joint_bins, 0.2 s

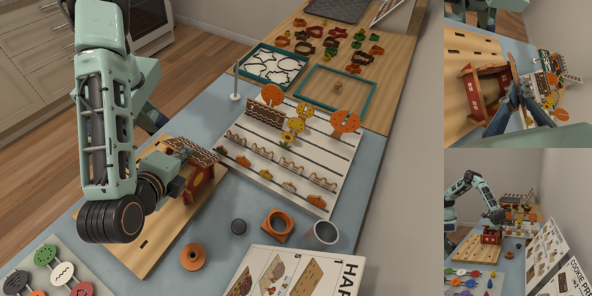R joints 46 52 -22 76 40 110 120, 356 -281 138, 5 83 -55, 22 53 82, 7. Torso joints 335. Base. Camera 518 -594 609, -12 60 -79, 98 21 0

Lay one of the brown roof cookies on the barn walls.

129 129 128 128 128 128 127 13 128 128 128 128
